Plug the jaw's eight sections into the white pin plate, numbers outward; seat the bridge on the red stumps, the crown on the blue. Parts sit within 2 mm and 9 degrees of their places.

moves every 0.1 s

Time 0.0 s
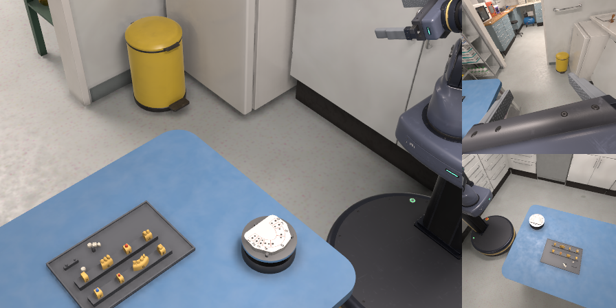C545 R586686538432542559561489578110e657638578

R499500500
B504500500
B514499500
B527497500
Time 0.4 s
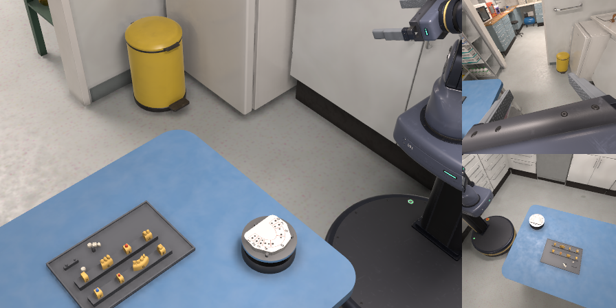C545 R583686536431542559561489579110e655638577

B539496500
B550496500
B557495500
B560494500
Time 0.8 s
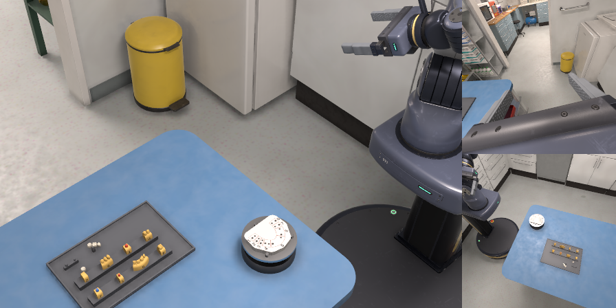C545 R564686523431542559561489578110e638638565

B560495501
B559495501
B553495500
B543496500
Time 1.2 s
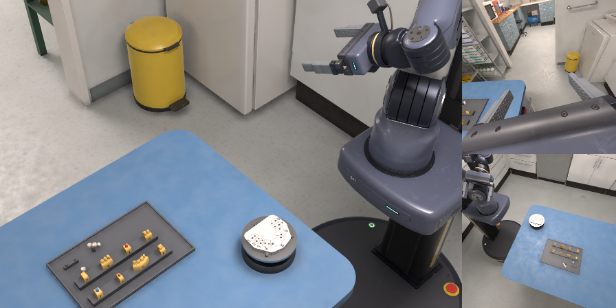C545 R544686509432542559561489578110e617638551

B531497500
B518498500
hold
hold
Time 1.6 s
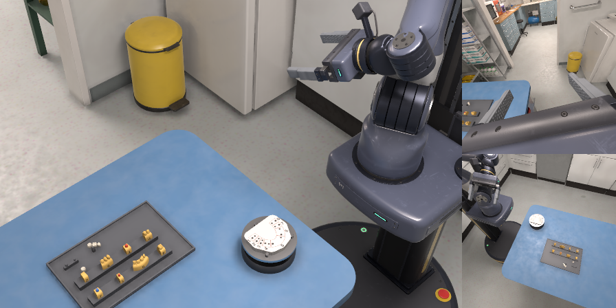C545 R538686505432542559561489578110e610638545

hold
hold
hold
hold
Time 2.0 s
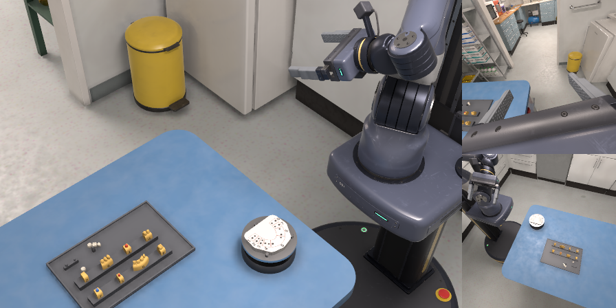C545 R539686505431542559561489579110e610638546

R487501491500494504460
R474503481500488508460
R466505475502485509460
R462507471504484508460
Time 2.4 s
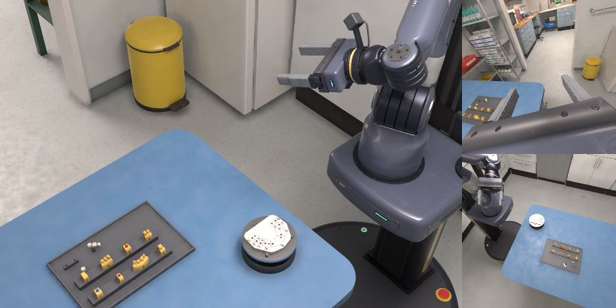C545 R527688497418533547547493588082e610635540

R459509468504484506460
R457510467503483503460
R457511467502482501460
R458512467501483500460
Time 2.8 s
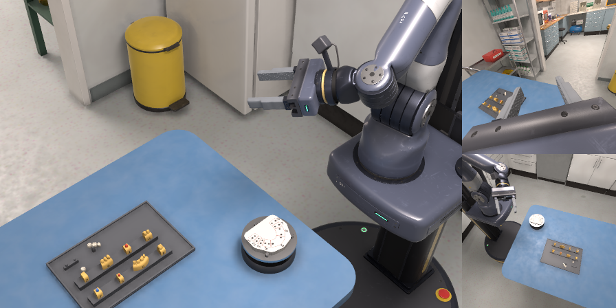C545 R509692483408528527525490596061e608629523

R458513467500483498460
R458514467499483496467
R459515468499482494500
R459516468499482493500
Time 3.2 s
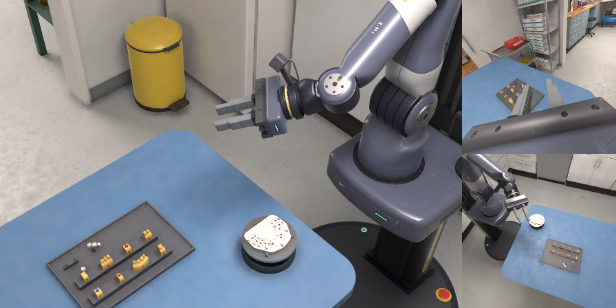C545 R490699469406534503500489599025e599625508

R460516469499483493500
R462517470499484492500
R463519472499484491500
R464520473500484490500
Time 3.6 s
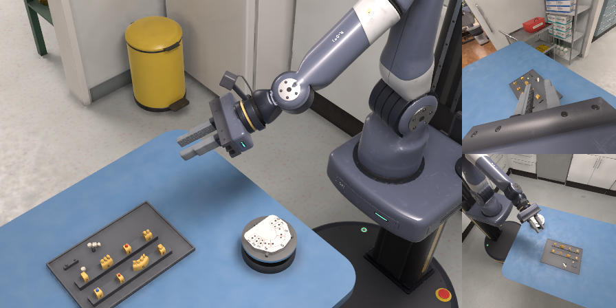C545 R474707457413546482475491596024e584625498

R466520474501484490500
R467521474501484490500
R469523475501485490500
R470525476502486490500
